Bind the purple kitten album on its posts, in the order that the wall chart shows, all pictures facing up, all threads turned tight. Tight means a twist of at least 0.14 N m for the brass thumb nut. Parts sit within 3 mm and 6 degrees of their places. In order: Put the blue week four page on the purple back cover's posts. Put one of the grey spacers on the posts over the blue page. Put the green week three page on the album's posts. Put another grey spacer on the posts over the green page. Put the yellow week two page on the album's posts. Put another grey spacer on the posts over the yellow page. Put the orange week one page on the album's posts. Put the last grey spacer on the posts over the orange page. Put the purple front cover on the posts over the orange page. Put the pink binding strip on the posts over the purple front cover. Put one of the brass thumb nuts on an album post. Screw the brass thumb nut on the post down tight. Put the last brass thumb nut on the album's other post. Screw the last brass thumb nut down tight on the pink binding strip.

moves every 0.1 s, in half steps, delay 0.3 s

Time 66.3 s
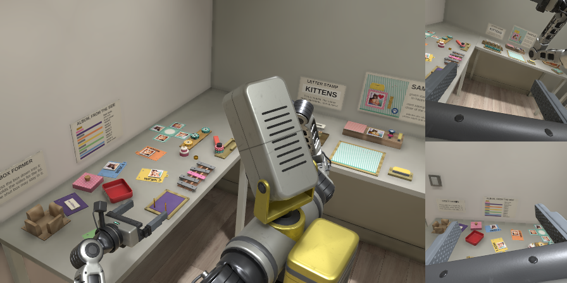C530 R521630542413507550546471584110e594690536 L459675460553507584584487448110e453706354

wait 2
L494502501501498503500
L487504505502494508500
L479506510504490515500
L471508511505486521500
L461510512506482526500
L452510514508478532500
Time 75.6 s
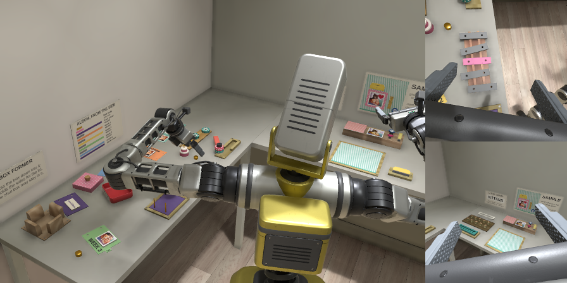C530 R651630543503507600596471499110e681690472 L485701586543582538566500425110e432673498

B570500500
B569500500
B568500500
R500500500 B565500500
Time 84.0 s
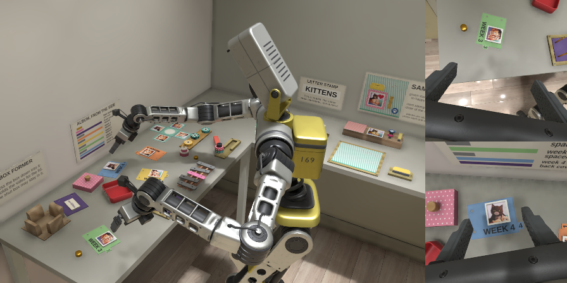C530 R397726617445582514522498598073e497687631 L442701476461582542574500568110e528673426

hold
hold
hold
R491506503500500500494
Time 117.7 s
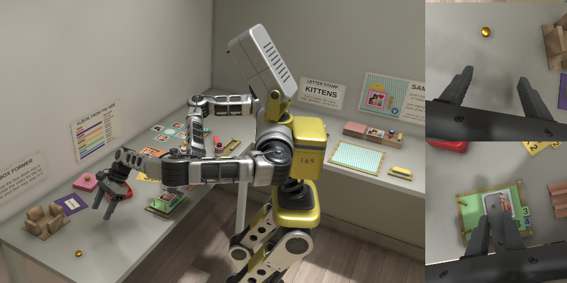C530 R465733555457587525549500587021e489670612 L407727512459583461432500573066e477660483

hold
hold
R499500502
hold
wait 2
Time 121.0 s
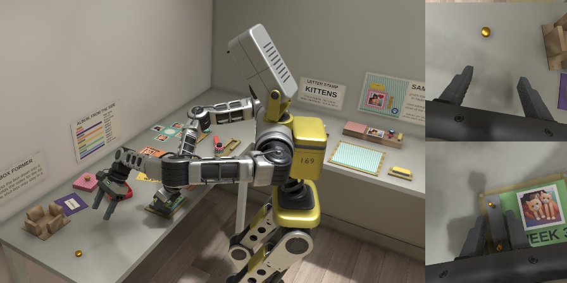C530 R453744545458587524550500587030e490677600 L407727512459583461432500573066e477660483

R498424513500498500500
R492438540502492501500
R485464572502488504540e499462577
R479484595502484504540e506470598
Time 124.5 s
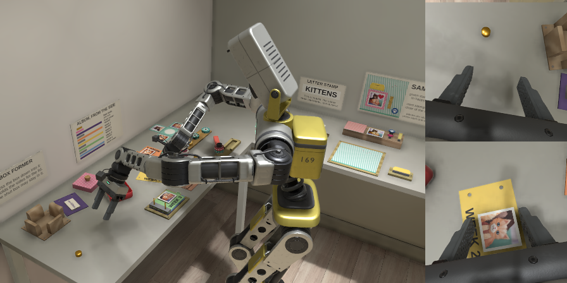C530 R440748606443582510517500599067e507672654 L407727512459583461432500573066e477660483

R500500500500500500485
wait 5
R500490500
R500474500
R500444500
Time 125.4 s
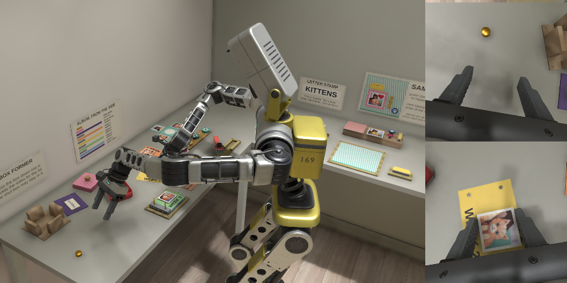C530 R440748606443582510517500599054e507672654 L407727512459583461432500573066e477660483

R501420498500498500500
R505416489500490500500e508454513
R507430478501482498500e508456510 Le500502500
R511460466501472498500e506474506
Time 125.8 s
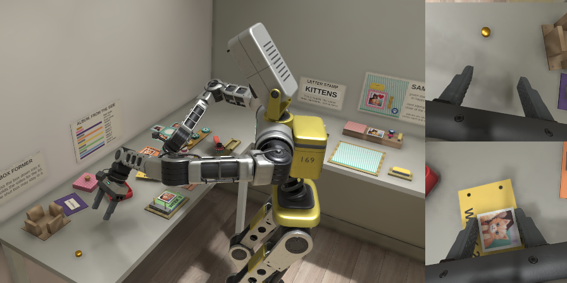C530 R440742606443582510517500599054e507669656 L407727512459583461432500573066e477660483

R512484460500466500500e504492505 Le502506497
R515498457500464500500e502494501
R516500455500464500500
R516498455498464499500
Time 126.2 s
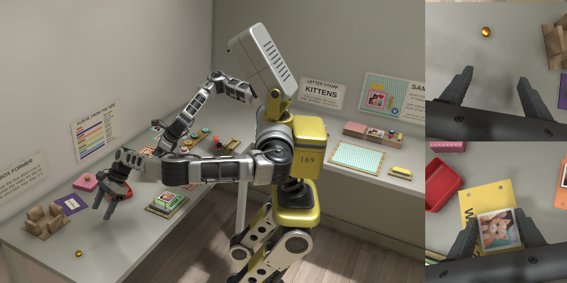C530 R441727601443582503504499600054e509660658 L407727512459583461432500573066e477660483

R516500458498464499500
R516500458500464500500
R517502456500464500500
R517500456499464502500
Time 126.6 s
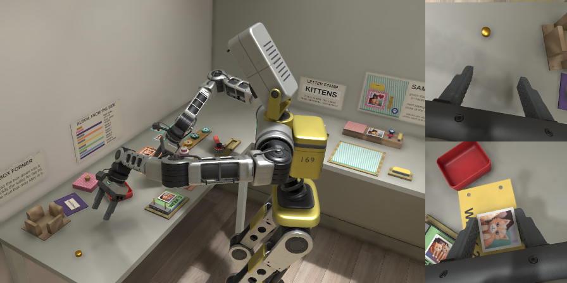C530 R445726591445582487477500597054e509659658 L407727512459583461432500573066e477661483

R517500456499464502500e494490494
R517500456500462500500
R517500456500464500500
R519500457500464500500
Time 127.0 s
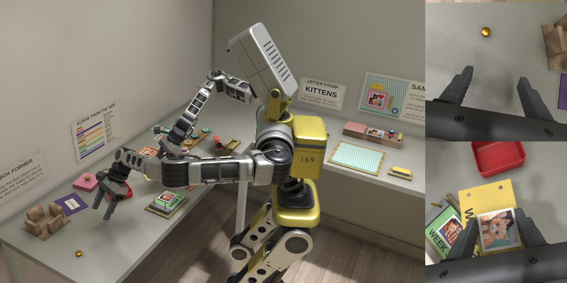C530 R448727582450582472451500587054e509659658 L407727512459583461432500573066e477661483

R518502459500464500500
R517516461500464500500
R517530464500468500500
R512528475500478500500
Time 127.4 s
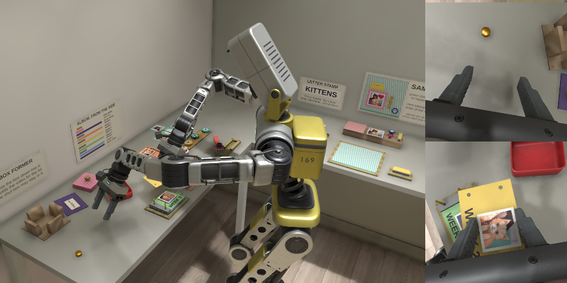C530 R453727571461582458426500568054e506657654 L407727512459583461432500573066e477661483

R507518486500488500500e490504486
R503508495500494500500
hold
hold
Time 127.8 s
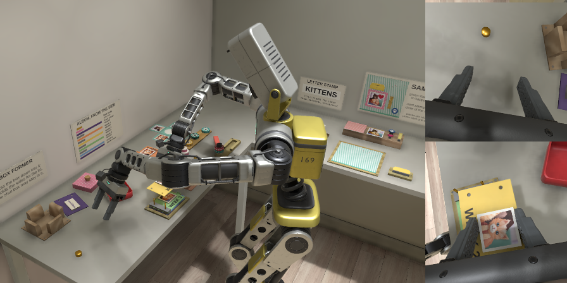C530 R456732565470582451414500552054e503660651 L407727512459583461432500573066e477661483

hold
R503500492
R505502482
R510506468
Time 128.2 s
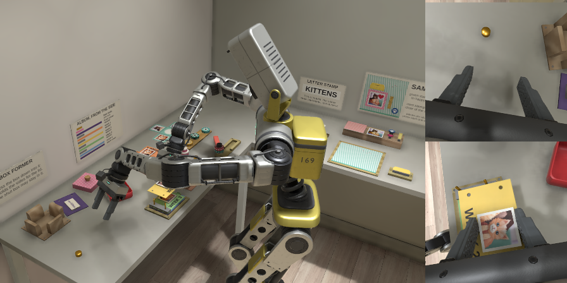C530 R456732564471582450413500550054e503659650 L407727512459583461432500573066e477661483

R511506459
R509504470
R505504486
R502508497
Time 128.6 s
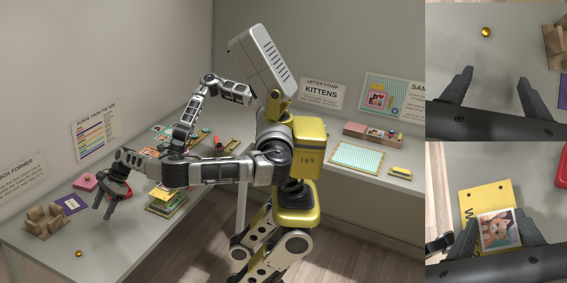C530 R458733558471582450413500550054e500660646 L407727512459583461432500573066e477661483

R501512498
R500512500
R499510502
R499506502
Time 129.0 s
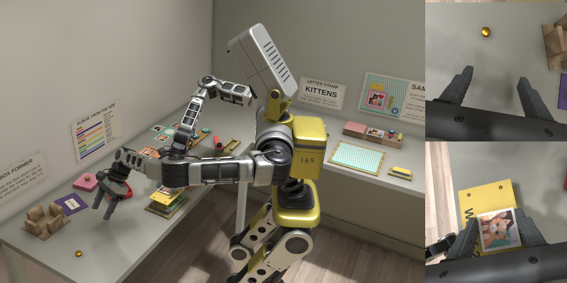C530 R458735556471582450413500550054e499661645 L407727512459583461432500573066e477661483

hold
hold
R500510500
R500522500
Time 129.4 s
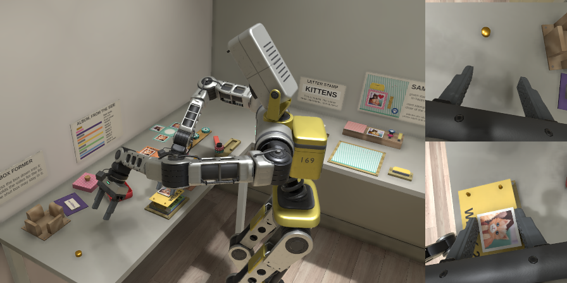C530 R458736556471582450413500550054e499663645 L407727512459583461432500573066e477661483

R500526500
R500522500500500500512
R501514498
hold
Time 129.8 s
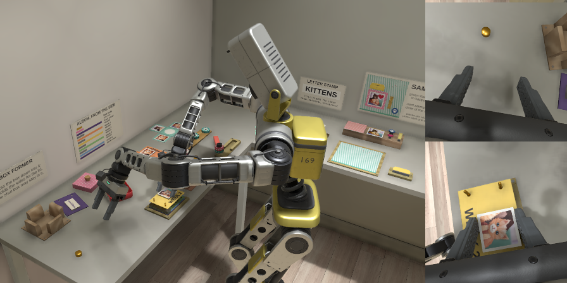C530 R458739556471582450413500550054e499664645 L407727512459583461432500573066e477661483

hold
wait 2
R500486500e501484503
R501470503e501472503
R503448507
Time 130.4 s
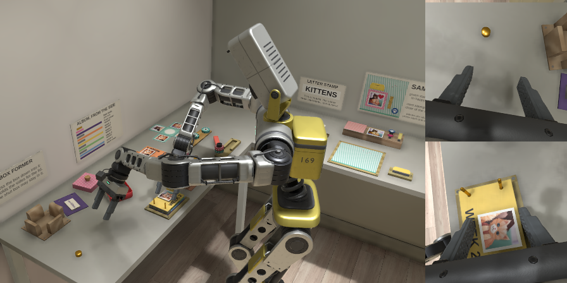C530 R458742556471582450413500550066e499667644 L407727512459583461432500573066e477661483

R510434517
R527446542501500498500
R543470568502500497540
R552490584502500497540e563484574
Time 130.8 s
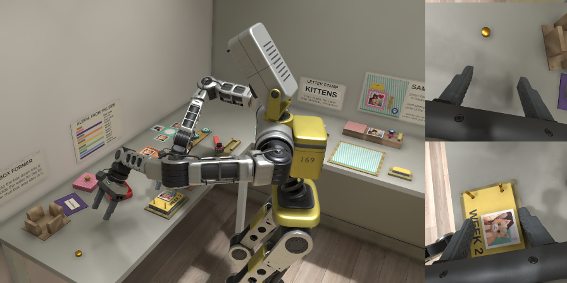C530 R459735557471582450413500550066e499661645 L407727512459583461432500573066e477661483

R557498591504500498526e573488574
R557500594504500498500e584496572
R557502594504500498500e594502568
R557502594504500498500e604506563
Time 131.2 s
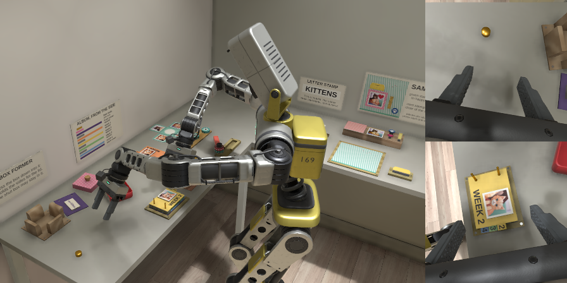C530 R468727572472583452414500550106e514655662 L407727512459583461432500573066e477661483

R557502594504500498500e613512555
R558504592504500498500e624526548
R558504592504500498500e632536536
R557518591504500498500
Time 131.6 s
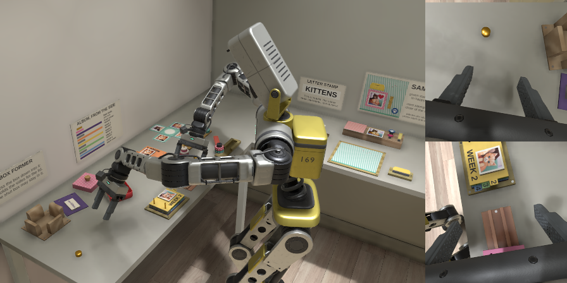C530 R479727590473584454414500551107e530656673 L407727512459583461432500573066e477661483

R552530584504500498500
R538528562502500497500
R520516535
R507506514
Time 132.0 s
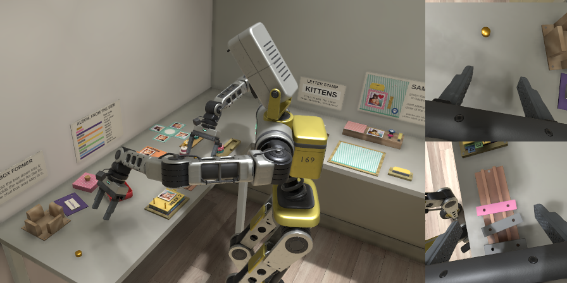C530 R494730612474586456414500551107e564664681 L407727512459583461432500573066e477661483

R502502504
hold
hold
R497504498503502499493
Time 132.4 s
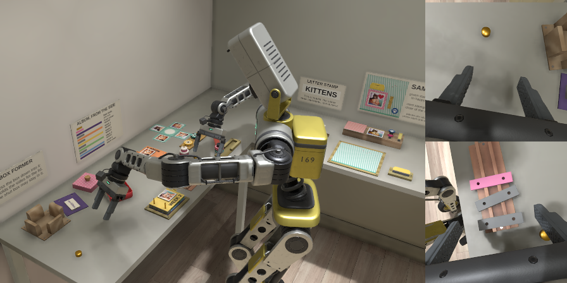C530 R498732619475586456414500551107e570665681 L407727512459583461432500573066e477661483

R496512495
R496528495
R498540499
R500546500
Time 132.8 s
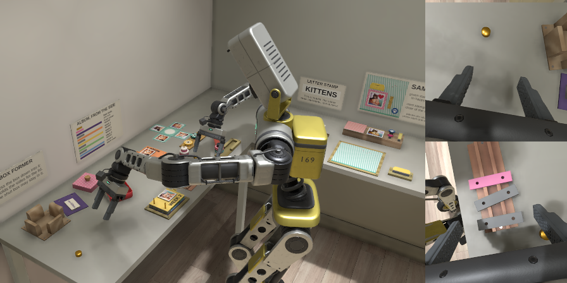C530 R497733619474587458414500551100e569665681 L407727512459583461432500573066e477661483

R500544500
R500532500
R499518502
R500508500
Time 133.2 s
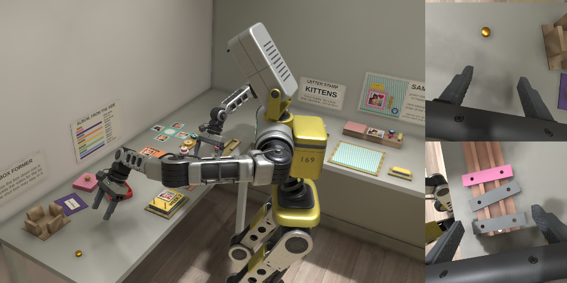C530 R497742618475587458414500551100e565665681 L407727512459583461432500573066e477661483

hold
hold
R500500500500502500485
hold
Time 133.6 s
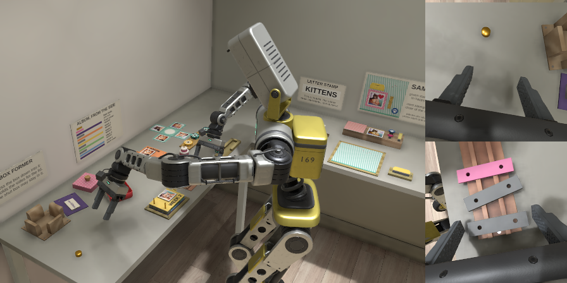C530 R497746618475587458414500551100e562665681 L407727512459583461432500573066e477661483

R502500501500500500500
hold
hold
R498500499500500500497
hold
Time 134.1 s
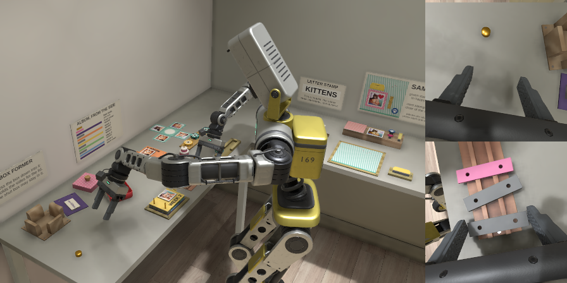C530 R497746618474587458415500552088e562665681 L407727512459583461432500573066e477661483

hold
hold
R502488501
R500472500
R498444496
